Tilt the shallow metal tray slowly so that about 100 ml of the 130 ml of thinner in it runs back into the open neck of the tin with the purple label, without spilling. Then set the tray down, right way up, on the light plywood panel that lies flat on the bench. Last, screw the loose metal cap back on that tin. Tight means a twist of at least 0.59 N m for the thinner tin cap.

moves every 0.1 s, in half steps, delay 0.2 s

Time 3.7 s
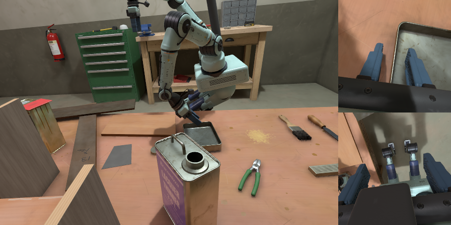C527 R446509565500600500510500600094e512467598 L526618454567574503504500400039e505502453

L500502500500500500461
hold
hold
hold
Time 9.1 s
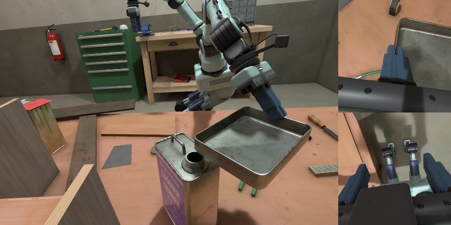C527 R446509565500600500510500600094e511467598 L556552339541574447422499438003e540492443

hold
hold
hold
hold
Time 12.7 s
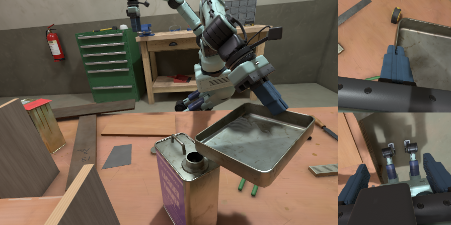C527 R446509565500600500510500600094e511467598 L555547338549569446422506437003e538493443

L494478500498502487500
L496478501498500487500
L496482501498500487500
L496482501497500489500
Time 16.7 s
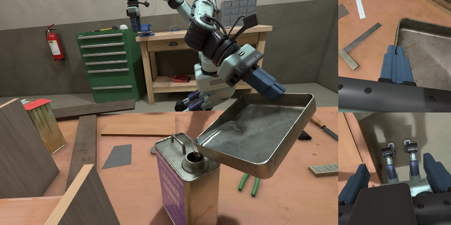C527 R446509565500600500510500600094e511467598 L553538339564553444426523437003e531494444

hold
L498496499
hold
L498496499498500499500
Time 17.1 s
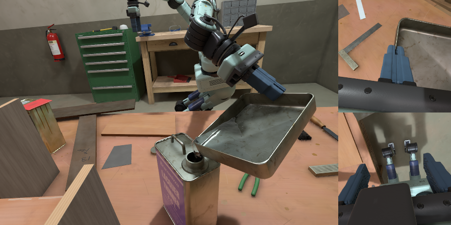C527 R446509565500600500510500600094e511467598 L553538339564553444426523437003e531494444

L498496499
hold
L498494501498500499500
hold
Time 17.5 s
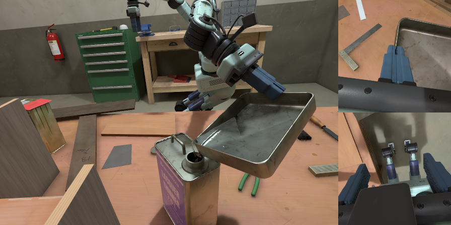C527 R446509565500600500510500600094e511467598 L553537339564553444426523437003e530494444

L498494501499500498500
L498494499
hold
L498494499498500499500
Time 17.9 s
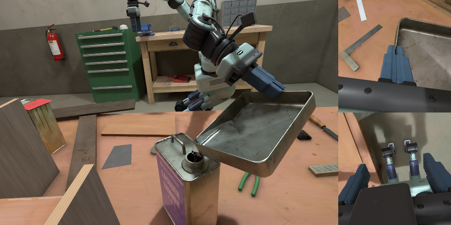C527 R446509565500600500510500600094e511467598 L552537339565552444426524437003e530494444

L498494499499500498500
L498494501
L498494501
L498494501498500499500
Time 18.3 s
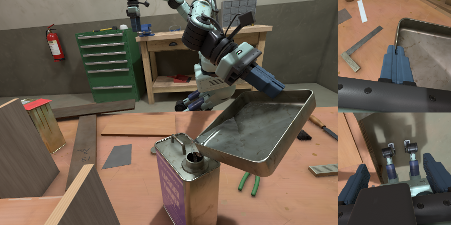C527 R446509565500600500510500600094e511467598 L552536339566551444427525437003e530495444

L498494499499500498500
L498494499
L498494499499500498500
L498494499
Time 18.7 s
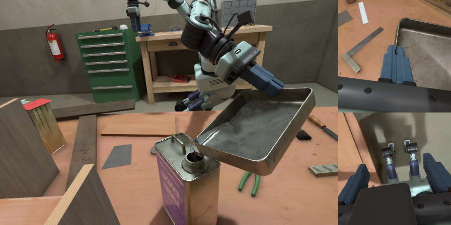C527 R446509565500600500510500600094e511467598 L552535339566550444427526437003e529495444

L498494501499500498500
L498494499499500498500
L498494499499500498500
L498494499497500497500
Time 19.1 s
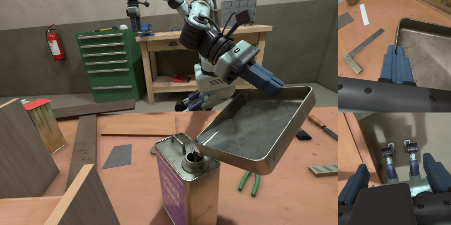C527 R446509565500600500510500600094e511467598 L552534339567549444428527437003e529495444

L496494501
L496494501499500498500
L496492501499500498500
L496492501499500496500
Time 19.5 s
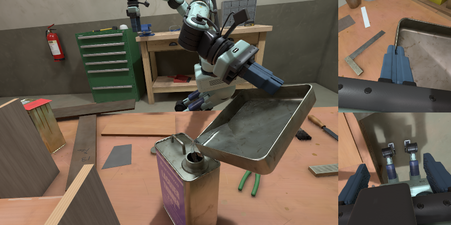C527 R446509565500600500510500600094e511467598 L551534339568547444428528437002e528495444

L496492501
L496492501499500496500
L498492499
L498492499497500495500
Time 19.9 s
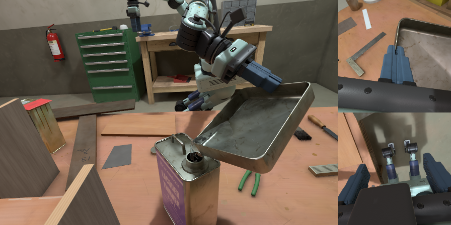C527 R446509565500600500510500600094e511467598 L551533339569545444429530437002e528496444

L496492499
L496492501497500495500
L494492500499500496500
L496492501499500496500
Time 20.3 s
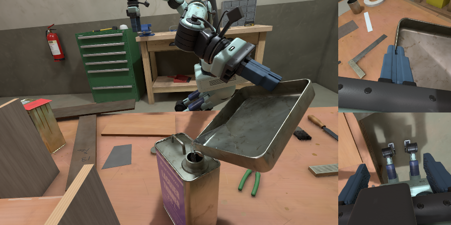C527 R446509565500600500510500600094e511467598 L550531339571543444430532436002e527496444

L494490500497500495500
L494490500497500495500
L494490500498500493500
L494490500498500493500
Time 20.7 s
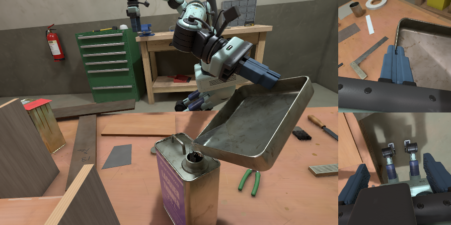C527 R446509565500600500510500600094e511467598 L549530339572540443431534436002e526497444

L493488502498500493500
L493486502498500493500
L493488502498500493500
L494490500
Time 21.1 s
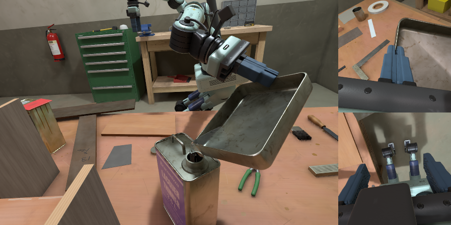C527 R446509565500600500510500600094e511467598 L548529339574537443432537436002e525497444

hold
hold
hold
L500500500
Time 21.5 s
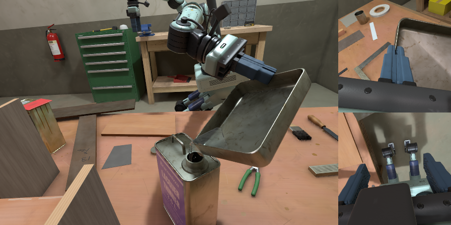C527 R446509565500600500510500600094e511467598 L547527339575535443433538436002e524498444

L500500500500500500500
hold
hold
hold
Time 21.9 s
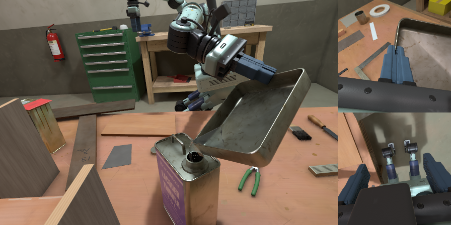C527 R446509565500600500510500600094e511467598 L547527339575535443433538436002e524498444

hold
L508510500500500508500
L515522498501500519500
L524536496502500530500
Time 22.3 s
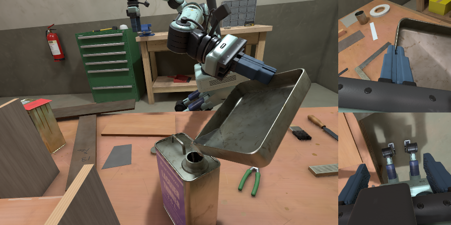C527 R446509565500600500510500600094e511467598 L547527339575535443433539436002e524498444

L526542497502500536500
L528548497503500540500
L525550499505500541500
L523546507504500543500
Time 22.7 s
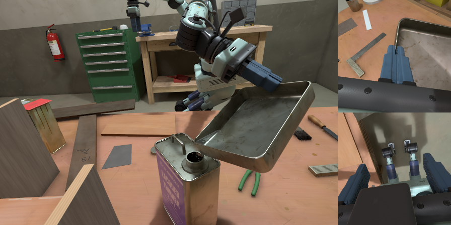C527 R446509565500600500510500600094e511467598 L551533339568547444428529437002e527496444

L517542519504500543500
L508536544503500542500
L497532570503500540500
L479528596503500534500e512408568
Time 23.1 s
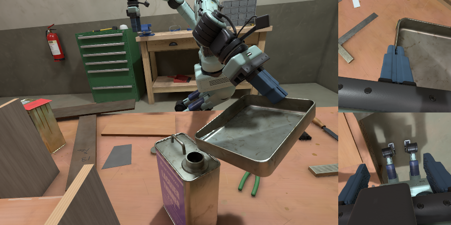C527 R446509565500600500510500600094e511467598 L555541340555563445423513437002e533491445

L463522614503498528500
L447516622
L436508623502500509500
L430506622
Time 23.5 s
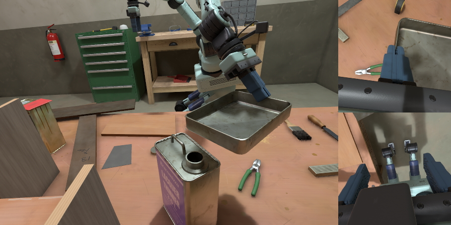C527 R446509565500600500510500600094e511467597 L551546355542573446422499438002e536477454

L429506619
L425512616499502502500
L422516613500506500500
L421524611500514500500
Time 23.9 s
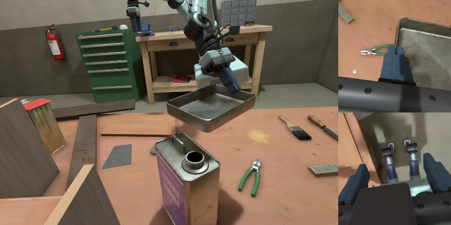C527 R446509565500600500510500600094e511467598 L540547375540574446422498438002e532467468

L419530608500522500500
L418536606499528502500
L419542604499532502500
L419548602500532500500
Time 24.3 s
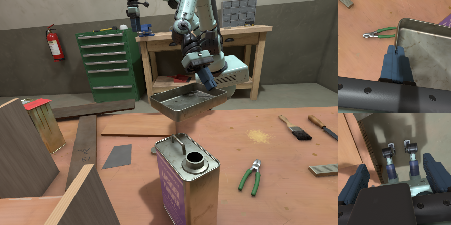C527 R446509565500600500510500600094e511467598 L529551391537574444418498443002e531461479

L419554602500532500500
L420558600500532500500
L422560598502534501500
L423564597501534502500
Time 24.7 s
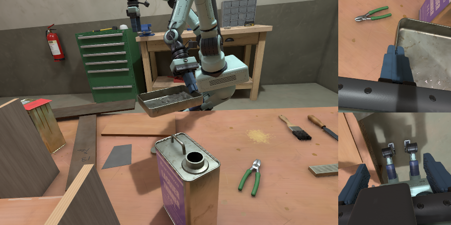C527 R446509565500600500510500600094e511467598 L514559410525574437408498461002e531459484

L423568595501534502500
L421570594499532502500
L421570594499532502500
L421572596501532502500e449554440
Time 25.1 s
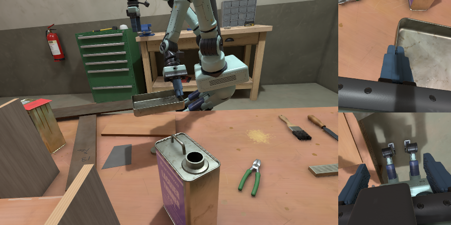C527 R446509565500600500510500600094e511467598 L501570426513574434402498479002e528461481

L421572594501534502500e443566438
L424574593502534501500
L424578591500532500500
L429582590500528500500
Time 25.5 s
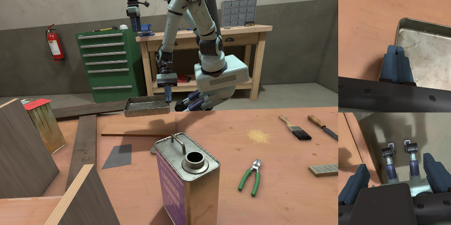C527 R446509565500600500510500600094e512467598 L489582441500574433400498497002e520469472

L432588587499522502500
L440594579
L449598569
L463592550
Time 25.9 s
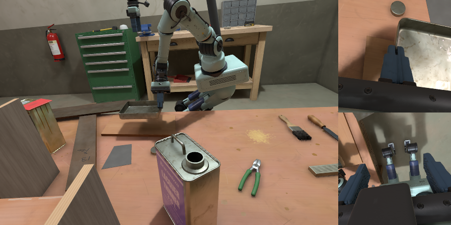C527 R446509565500600500510500600094e512467598 L478594454491574433401499511002e506485464

L478582533
L489562518
L496544507e485548494
L499528502
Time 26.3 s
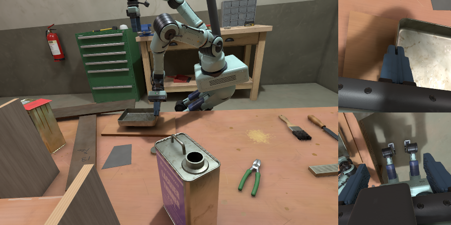C527 R446509565500600500510500600094e512467598 L471611464490574433401498514002e494504464

L500520500502500501526
L500512500
hold
hold
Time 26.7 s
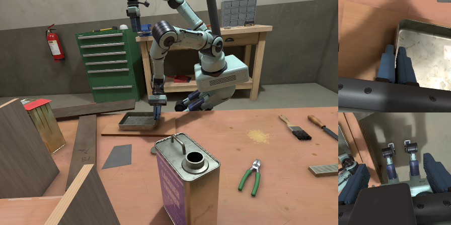C527 R446509565500600500510500600094e511467598 L470616464489574434401498514023e491511463

hold
hold
hold
L500486500
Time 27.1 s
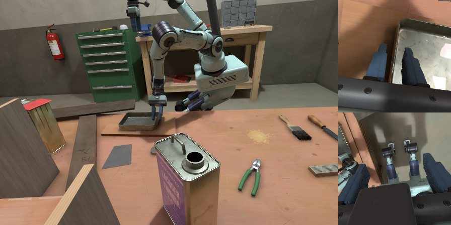C527 R446509565500600500510500600094e511467598 L471616464489574434401498514028e491511463

L499468496
L500438477
L502418451498500501500
L502424411492502500500
